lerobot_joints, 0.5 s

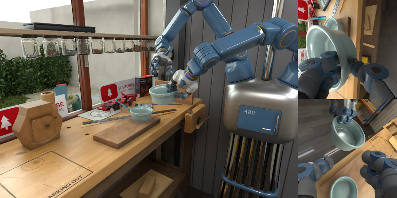R joints 39 12 -24 116 62 58 -75, 365 -444 305, 69 39 -60, 68 -62 38, 44, tips 0 -34 116, 15 32 117, -15 34 117. L joints -29 79 8 45 19 61 -66, 487 -303 234, -26 -61 -74, -9 78 -61, 3, tips 0 9 114, 15 -16 117, -15 -17 117. Torso joints 359. Camera 1233 47 441, -80 -53 -28, -55 83 0
{"right_j1.pos": 38.6, "right_j2.pos": 12.0, "right_j3.pos": -24.0, "right_j4.pos": 115.8, "right_j5.pos": 61.5, "right_j6.pos": 58.0, "right_j7.pos": -75.2, "right_grip.pos": 38, "right_thumb_x.pos": 0.0, "right_thumb_y.pos": -33.8, "right_thumb_z.pos": 115.7, "right_index_x.pos": 15.0, "right_index_y.pos": 31.9, "right_index_z.pos": 116.8, "right_middle_x.pos": -15.2, "right_middle_y.pos": 33.5, "right_middle_z.pos": 117.3, "left_j1.pos": -29.3, "left_j2.pos": 79.2, "left_j3.pos": 8.1, "left_j4.pos": 45.0, "left_j5.pos": 18.7, "left_j6.pos": 60.9, "left_j7.pos": -66.1, "left_grip.pos": 3, "left_thumb_x.pos": 0.0, "left_thumb_y.pos": 9.3, "left_thumb_z.pos": 114.4, "left_index_x.pos": 15.0, "left_index_y.pos": -15.8, "left_index_z.pos": 116.6, "left_middle_x.pos": -14.9, "left_middle_y.pos": -16.6, "left_middle_z.pos": 117.0, "t1.pos": 358.6}

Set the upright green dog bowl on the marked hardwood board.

{"right_j1.pos": 28.5, "right_j2.pos": 10.7, "right_j3.pos": -19.2, "right_j4.pos": 110.9, "right_j5.pos": 39.4, "right_j6.pos": 47.0, "right_j7.pos": -88.8, "right_grip.pos": 26, "right_thumb_x.pos": 0.0, "right_thumb_y.pos": -24.0, "right_thumb_z.pos": 113.7, "right_index_x.pos": 15.0, "right_index_y.pos": 24.7, "right_index_z.pos": 115.9, "right_middle_x.pos": -15.2, "right_middle_y.pos": 24.4, "right_middle_z.pos": 115.8, "left_j1.pos": -31.9, "left_j2.pos": 80.1, "left_j3.pos": 6.5, "left_j4.pos": 41.2, "left_j5.pos": 11.9, "left_j6.pos": 61.7, "left_j7.pos": -77.1, "left_grip.pos": 0, "left_thumb_x.pos": -1.0, "left_thumb_y.pos": -2.6, "left_thumb_z.pos": 105.5, "left_index_x.pos": 18.1, "left_index_y.pos": -1.0, "left_index_z.pos": 106.3, "left_middle_x.pos": -15.7, "left_middle_y.pos": -4.7, "left_middle_z.pos": 109.6, "t1.pos": 358.6}
